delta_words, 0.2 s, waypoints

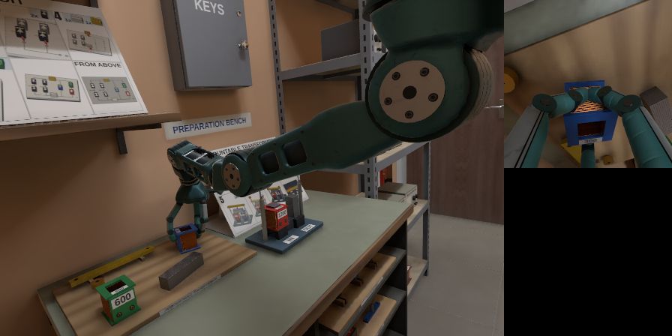R -206 334 781, -4 98 -19, -4 -19 -98, 35, tips 0 -7 153, 6 3 153, -55 31 152. Base. Camera 1203, -2 20 98, 99 11 0

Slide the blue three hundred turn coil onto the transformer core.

R right 0 close 16t500518489i478487483m527484498 B500500500
